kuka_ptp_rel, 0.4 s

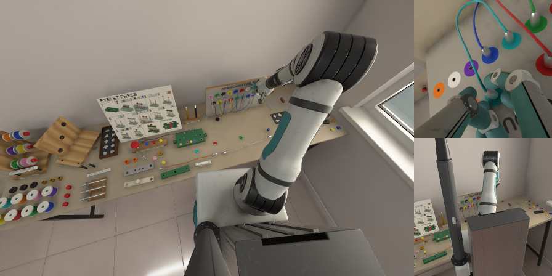R joints 25 29 105 49 26 -77, 675 -195 204, 55 10 -83, 81 15 56, 41, tips 0 28 100, 15 -5 146, 20 23 142, -16 22 146, -15 -5 147. Torso joints 709. Base. Camera 7 180 837, 48 -4 -88, -8 -100 0

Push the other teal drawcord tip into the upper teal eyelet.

PTP_REL {A1 1.44, A2 -3.53, A3 3.92, A4 1.36, A5 0.41, A6 -2.18}
GRIP(35.9)
SET_middle({middle_x -19.1, middle_y -7.7, middle_z -0.8})
